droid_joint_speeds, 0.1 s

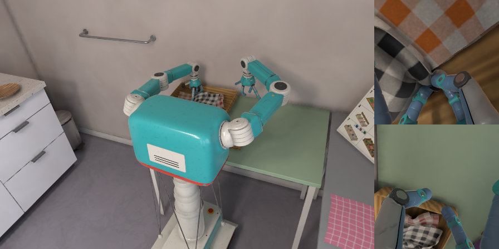R joints 91 39 -67 74 87 -91 -100, 574 -137 157, 13 3 -99, -89 44 -10, 22, tips 0 -18 123, 96 0 109, 0 18 123, -96 0 109. L joints 81 29 -68 34 81 -81 -56, 654 254 17, 7 1 -100, -22 97 -1, 0, tips 0 0 118, 99 0 106, 0 -14 119, -21 0 123. Torso joints 371. Base. Camera -823 -566 1095, 66 41 -62, 47 -88 -9

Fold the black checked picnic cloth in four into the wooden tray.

[0.00, 0.00, 0.00, 0.00, 0.00, 0.00, 0.00, 0.82, 0.000, 0.000, 0.000, 0.000, 0.000, 0.000, 0.000, 0.000, 0.000, 0.000, 0.000, 0.000, 0.01, 0.04, 0.01, 0.09, 0.00, -0.03, 0.06, 1.00, 0.000, 0.000, 0.000, 0.000, 0.000, 0.000, 0.000, -0.009, -0.003, 0.000, 0.000, 0.000, 0.000, 0.000, 0.000, 0.00]
